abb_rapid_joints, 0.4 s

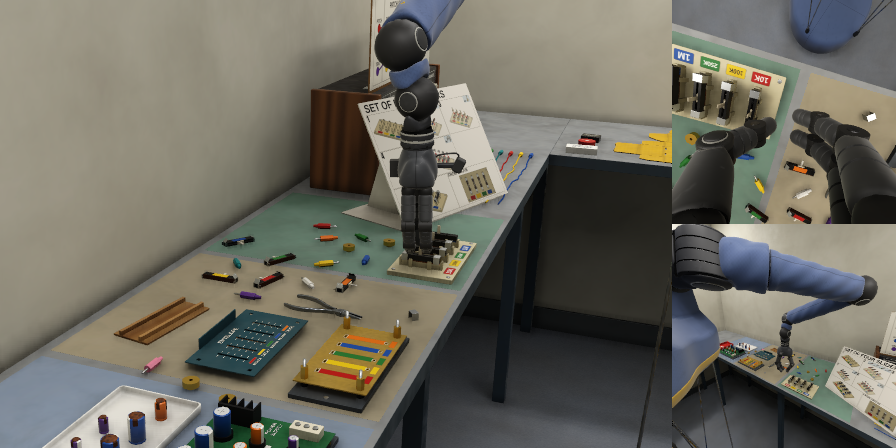R joints 77 71 -109 124 -69 -18 69, 473 -434 937, -7 -1 -100, 32 95 -3, 19, tips 0 -21 177, 15 20 179, -15 19 178. Torso joints 924. Base. Camera 902 998 1465, -18 -93 -32, -98 18 2
MoveAbsJ [77.1,70.8,-108.6,123.5,-69.0,-17.6,68.9], vmax, fine, tool0;
g_MoveTo 18.6;
Set_thumb [0.0,-21.4,177.0];
Set_index [15.2,20.1,178.5];
Set_middle [-15.2,19.3,177.7];
Set_torso [924.0];
Set_base [0.0,0.0,0.0];

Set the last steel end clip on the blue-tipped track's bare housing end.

MoveAbsJ [77.8,63.3,-109.6,125.2,-68.7,-20.1,50.3], vmax, fine, tool0;
g_MoveTo 18.9;
Set_thumb [0.0,-21.4,176.9];
Set_index [15.2,19.8,178.5];
Set_middle [-15.2,19.4,177.7];
Set_base [0.1,0.0,0.0];
